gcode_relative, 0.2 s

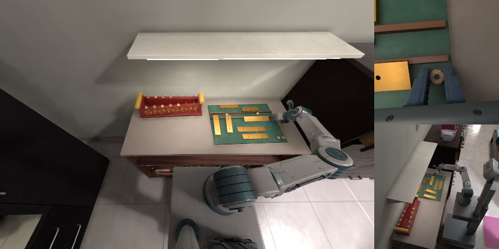R 569 -503 25, 50 1 -87, 5 -100 1, 19. Base. Camera -5 150 774, 57 0 -82, 1 -100 0

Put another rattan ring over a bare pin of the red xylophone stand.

G91 G1 X0.0 Y0.8 Z19.0 A0.0 B0.0 C0.0 S16.9
